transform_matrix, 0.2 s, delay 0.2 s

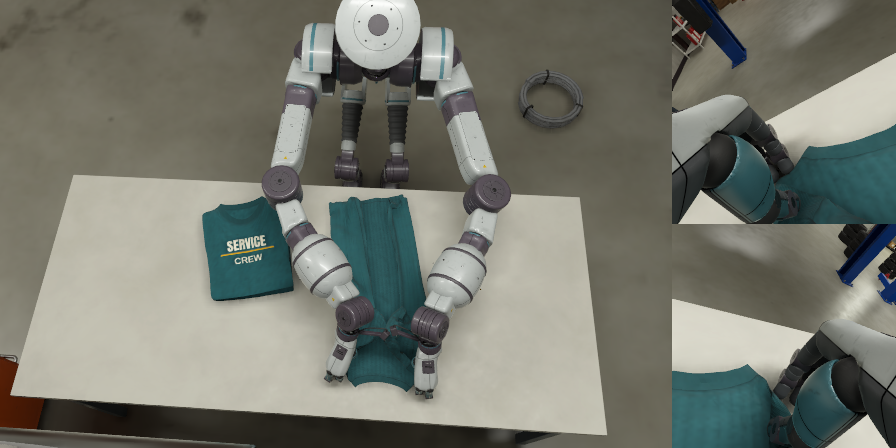R 1048 -48 822, -5 2 -100, 89 -46 -5, 23, tips 21 35 154, 30 77 155, 6 80 154. L 1068 184 822, -6 0 -100, -99 -15 6, 21, tips 21 -37 154, 30 -79 155, 6 -78 155. Base. Camera 1399 15 2638, -41 -6 -91, -8 100 -3
right matrix: 0.459 0.887 -0.046 1.048 0.888 -0.458 0.024 -0.048 0.000 -0.051 -0.999 0.822; gripper: 0.023; thumb: 0.021 0.035 0.154; index: 0.030 0.077 0.155; middle: 0.006 0.080 0.154
left matrix: 0.147 -0.987 -0.057 1.068 -0.989 -0.147 0.000 0.184 -0.009 0.056 -0.998 0.822; gripper: 0.021; thumb: 0.021 -0.037 0.154; index: 0.030 -0.079 0.155; middle: 0.006 -0.078 0.155
base: 0.000 0.000 0.000

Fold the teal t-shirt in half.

right matrix: 0.460 0.887 -0.045 1.045 0.888 -0.459 0.022 -0.046 -0.001 -0.050 -0.999 0.818; gripper: 0.007; thumb: 0.021 0.043 0.154; index: 0.030 0.068 0.155; middle: 0.006 0.072 0.155
left matrix: 0.147 -0.988 -0.058 1.065 -0.989 -0.147 0.001 0.184 -0.010 0.057 -0.998 0.819; gripper: 0.004; thumb: 0.021 -0.047 0.153; index: 0.030 -0.070 0.155; middle: 0.006 -0.069 0.155
